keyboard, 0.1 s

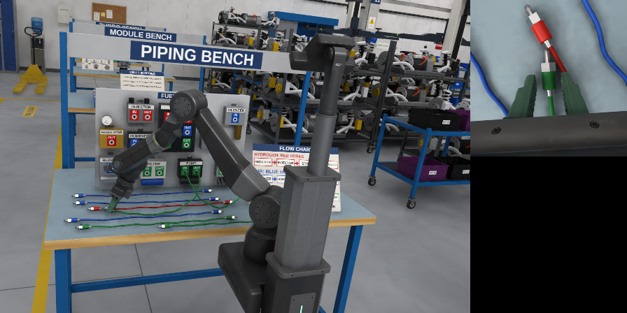R -421 733 1505, -39 92 3, 10 1 100, 29. Base. Camera 753, 3 30 95, 99 -11 0

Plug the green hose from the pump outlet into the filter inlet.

> a1 s1
